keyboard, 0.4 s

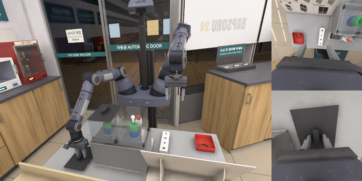R -397 714 738, 0 100 0, -97 0 26, 40. L 192 358 754, -1 100 0, -96 -1 27, 72. Base. Camera 1460, -3 37 93, 100 7 0

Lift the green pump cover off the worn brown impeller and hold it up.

R> d2 r40 s1 z24
